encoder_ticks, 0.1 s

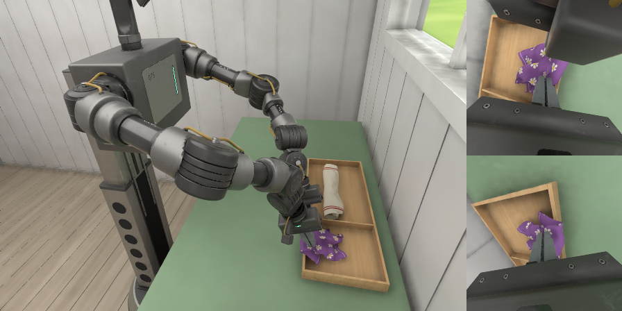R joints 85 26 -119 87 -41 -18 55, 625 -195 65, 38 12 -92, -92 -1 -38, 2. L joints 74 -8 -104 55 -41 -14 55, 625 -127 66, 35 -38 -86, -93 -2 -38, 2. Torso joints 813. Base. Camera 599 -807 746, -26 81 -53, 96 26 -7
3017,2346,692,3034,1586,1842,2679,2,2890,1957,863,2677,1585,1883,2674,2,813,0,0,2048

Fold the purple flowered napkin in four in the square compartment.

2998,2323,692,2969,1589,1882,2657,3,2871,1933,855,2593,1601,1933,2638,2,813,0,0,2048
